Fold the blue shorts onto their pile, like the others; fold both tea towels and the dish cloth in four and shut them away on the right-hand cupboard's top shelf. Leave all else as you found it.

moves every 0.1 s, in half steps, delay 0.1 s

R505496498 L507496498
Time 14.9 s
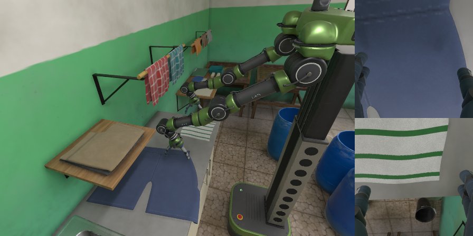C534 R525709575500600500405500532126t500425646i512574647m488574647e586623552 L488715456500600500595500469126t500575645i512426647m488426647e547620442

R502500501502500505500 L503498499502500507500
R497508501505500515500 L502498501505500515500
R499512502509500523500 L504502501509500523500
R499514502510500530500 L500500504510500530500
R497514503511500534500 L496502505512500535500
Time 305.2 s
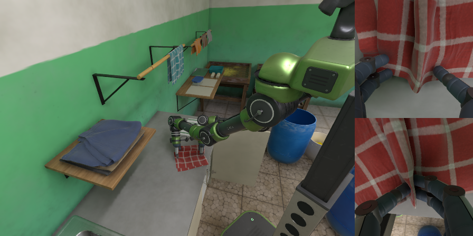C534 R529730476495600501514500599000t500488645i512505646m488507645e613656461 L489730478504600501496501400061t500537645i512456646m488461646e536650428

hold
Lm500502501
L504506495500500500500
L504496495509500499500t500501501m500501501
L503484493522498498500t500503501m500498501
L503466493535498498500t500505500i500501500m500496500
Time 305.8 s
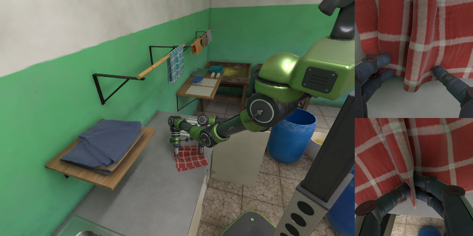C534 R529730476495600501514500599000t500488645i512505646m488507645e613656461 L489730478504600503496503400059t500537645i512458646m488463646e537651426

L504454491544498497500t500505500m500496500
L506454489546498498500
L507462488544498497500
L505468487543498499500
L508472486541498499500
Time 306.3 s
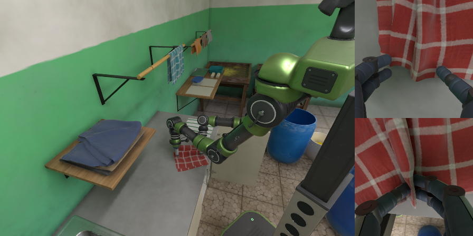C534 R529730476495600501514500599000t500488645i512505646m488507645e613657461 L489721476506593535498535406066t500542645i512460646m488460647e544663410

L515474478538490502500
L527474469533480504500
L534474462528472506500
L537474458525468507500
L537474458525468507500
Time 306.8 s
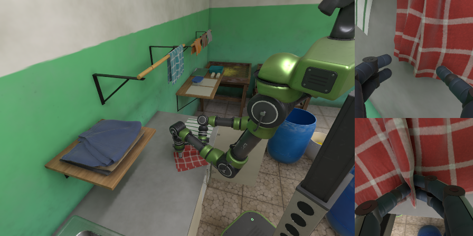C534 R529730476495600501514500599000t500488645i512505646m488507645e613656461 L493715471497581558507558419066t500542645i512460646m488460647e554670395

L537474458525468507500
L537476458525470507500
L539476459525468507500t500499500
L548486458521466508500
L562496455514464508500
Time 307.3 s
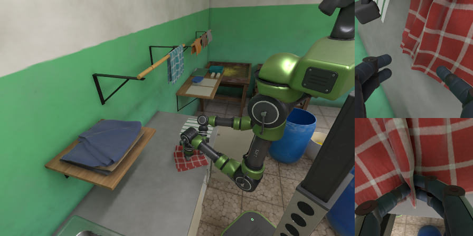C534 R529730476495600501514500599000t500488645i512505646m488507645e613656461 L501709462477569569521573435065t500542645i512460646m488460647e571674379

L572504452511464506500t500499500i500501500m500501500
L576508452511462506500
L575508454511462506500t500496500i500503500m500503500
L577510454508462507500t500498500i500502500m500502500
L575510454508462507500t500495500i500504500m500504500
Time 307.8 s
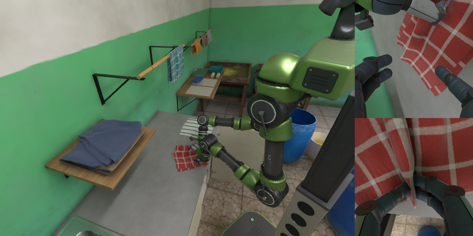C534 R529730476495600501514500599000t500488645i512505646m488507645e613656461 L515710452454561565534579449062t500540645i512461646m488461647e587672360

L575510454509462505500t500499500i500501500m500501500
L575508454509462505500
L575510454509462505500t500501500
L576520463508460507500t500501500
L579534477508460507500
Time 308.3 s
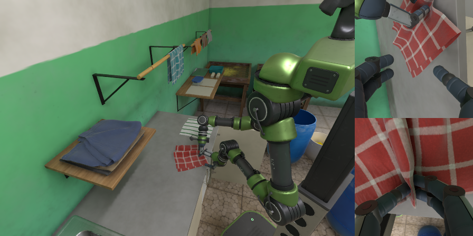C534 R529730476495600501514500599000t500488645i512505646m488507645e612656461 L531713442435555552543583465058t500538645i512463646m488463647e587665339

L582544486505460508500
L583548491505460508500
L585548490505460508500
L583546491505460508500
L560532493502472505500
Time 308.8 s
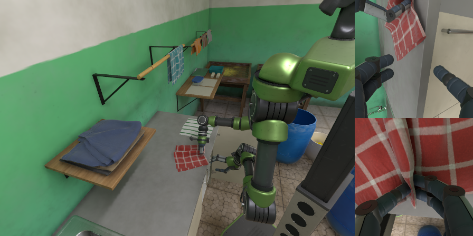C534 R529730476495600501514500599000t500488645i512505646m488507645e612656461 L548722438418548532545588482059t500538645i512463646m488463647e566667340

L534516496501484503500
hold
hold
hold
hold
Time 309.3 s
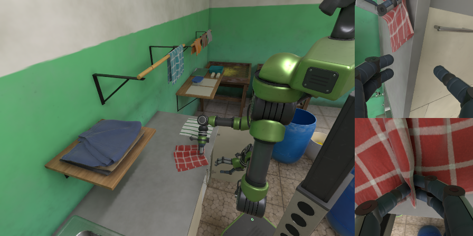C534 R529730476495600501514500599000t500488645i512505646m488507645e612656461 L554725437415546524545589487059t500538645i512463646m488463647e562669348

hold
hold
L500500500
hold
hold
L502500501
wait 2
R504502500
R505498498
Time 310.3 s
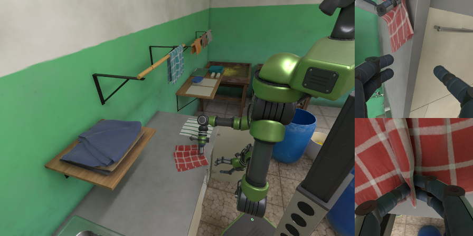C534 R529730476495600501514500599000t500488645i512505646m488507645e612656461 L554725438415547524545589487059t500538645i512463646m488463647e562669348

R508496497500504500500
R513496494500508500500
R518496492500510500500
R521496491500514500500
R523498490500516500500
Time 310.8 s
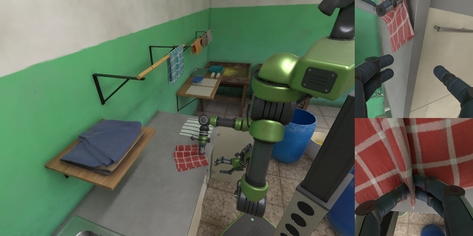C534 R531730476495600501519500598000t500488645i512505646m488507645e615658460 L554725438415547524545588487059t500538645i512463646m488463647e562669348

R525498490500516500500
R525500490500518500500
R527500491500518500500
R528498489500520500500
R528498489500520500500
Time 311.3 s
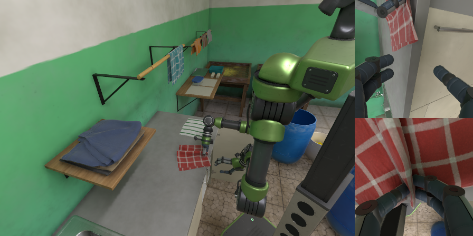C534 R536730474496600501532500595000t500488645i512505646m488507645e623663457 L554725438415547524545589487059t500538645i512463646m488463647e562669348

R528498489500520500500
R526498488500518500500
R525500490500516500500
R523500490500516500500
R520500493500514500500
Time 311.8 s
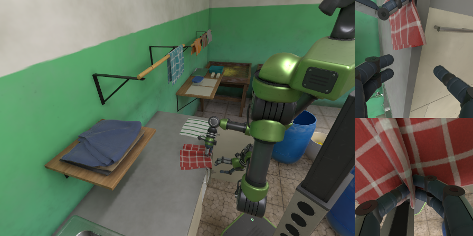C534 R541729471496600502544500590000t500488645i512505646m488507645e631667454 L554725438415547524545589487059t500538645i512463646m488463647e562669348

R515500493500512500500
R510498495
hold
hold
hold
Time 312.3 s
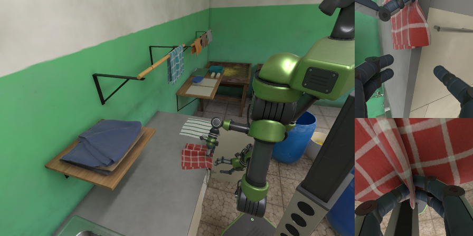C534 R544729470496600502550500587000t500488645i512505646m488507645e635669452 L554725438415547524545589487059t500538645i512463646m488463647e562669348

R503500499502506501500
R503498499502514501500
R503498499500520500500
R503498499500524500500
R503500499500524500500
R503500499499520502500
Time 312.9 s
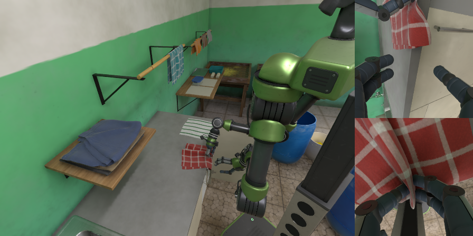C534 R544729470496600503557500582000t500488645i512505646m488507645e636670451 L554725438415547524545589487059t500538645i512463646m488463647e562669348

R503500499499516502500
R503500499502514501500
hold
R503498499
hold
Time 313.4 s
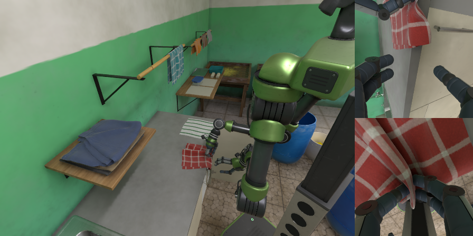C534 R544729470497600504568500573000t500488645i512505646m488507645e638670450 L554725438415547524545589487059t500538645i512463646m488463647e562669348

hold
hold
R500500496500498500500
R499500491
R497498486500496500500
R496498481499494502500
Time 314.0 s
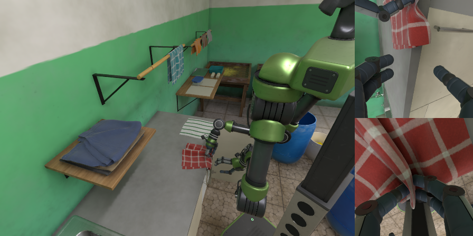C534 R544730470497600504568499573000t500488645i512505646m488507645e638670450 L554725438415547524545589487059t500538645i512463646m488463647e562669348

R495498479499492502500
R495500479500492500500
R494498481500494500500
R494498481500494500500
R496498483500494500500
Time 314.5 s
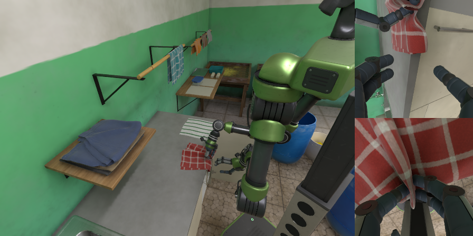C534 R542729466496600504564500577000t500488645i512505646m488507645e637670449 L554725438415547524545589487059t500538645i512463646m488463647e562669348

R496500488
R498500493
hold
hold
R503498499
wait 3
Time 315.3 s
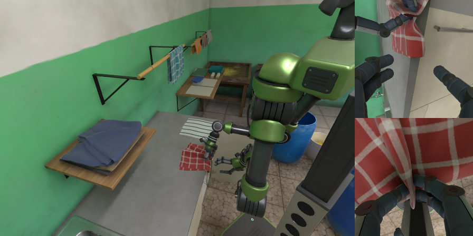C534 R541729463496600503562500578000t500488645i512505646m488507645e636670449 L554725438415547524545589487059t500538645i512463646m488463647e562669348

R503498499t500520490i500486493m500487494
R503496499t500511495i500495497m500495498
Rt500493500i500513500m500511501
R503492499t500496501i500509501m500507502
R507484498t500486501i500519501m500517501
R514474497t500494501i500508501m500507501
R526464495t500489500i500512500m500512500
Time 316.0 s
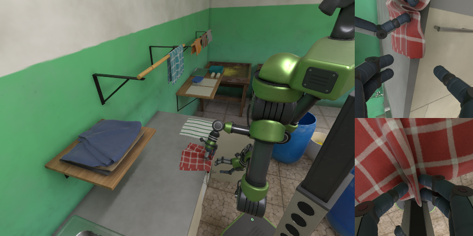C534 R541728463496600504562500578014t500483645i512515646m488515646e637670449 L554725438415547524545589487059t500538645i512463646m488463647e562669348

R536456496t500497500i500503500m500503500
R546452498509500493500t500489500i500510500m500511500
R549454501518498487500t500496500i500504500m500504500
R543468506522488487500t500489500i500511500m500511500
R534482513523474490500t500497500i500504500m500503500
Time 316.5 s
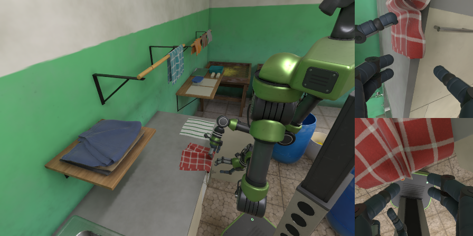C534 R550719463500600510561492579040t500470646i512528647m488528647e642672447 L554725438415546524545589487059t500538645i512463646m488463647e562669348

R527492519522464493500t500493500i500508500m500508500
R524496520522462493500t500497500i500504500m500503500
R524496520521460495500t500495500i500505500m500505500
R524496520521460495500
R526496521521460495500
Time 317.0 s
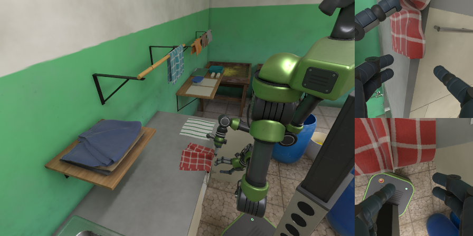C534 R555717468500596526538476589055t500463645i512536647m488535647e644672446 L554726438415547524545588487059t500538645i512463646m488463647e562669348

R524496520521462495500i500502500m500502500
R524496520521462495500t500499500i500501500
R524498520521460495500t500499500i500501500
R524498520521460495500i500501500m500501500
R524496520521460495500t500499500m500501500
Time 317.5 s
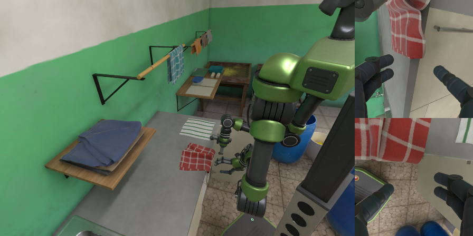C534 R560716473493591540510460591059t500461645i512538647m488538647e647673445 L554725438415547524545589487059t500538645i512463646m488463647e562669348

R526496521521462495500t500499500i500501500
R526496521520462497500i500501500m500501500
R526498521520462497500t500499500m500501500
R526498523521460495500t500499500i500501500m500502500
R526498523521460495500i500501500
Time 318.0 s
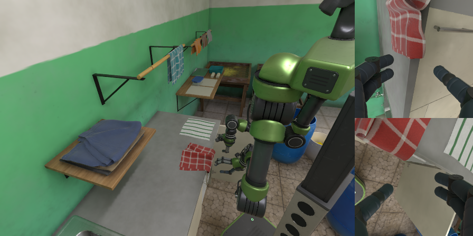C534 R565716477483585550485448584061t500460645i512538647m488538647e654674443 L554725438415547524545589487059t500538645i512463646m488463647e562669348

R524498520522462498500t500499500i500502500
R517506513521464506500t500499500
R509514504520466514500 Lt500501500i500499500m500499500
R503520497519468522500t500499500 L501502498502504505500
R502522494520468525500t500499500m500501500 L500506500505506510500t500502500
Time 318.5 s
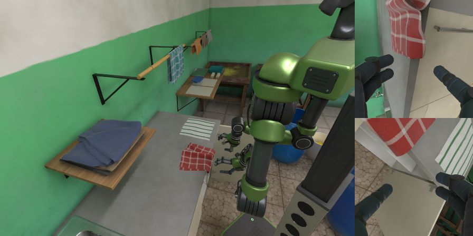C534 R568717481464575556463434565063t500459645i512540647m488540647e663674440 L554725438415546524545589487059t500539645i512462646m488462647e562669348

R500522494520466527500 L498510499506508513500i500499500m500499500
R500522496518466526500t500499500i500501500 L497510501507510515500i500498500m500498500
R500522496518466526500m500501500 L498510499507510515500t500501500
R501522496518468526500t500499500m500501500 L497510501507510515500t500501500i500498500m500498500
R501522496518468526500t500499500i500501500 L497510501507510515500
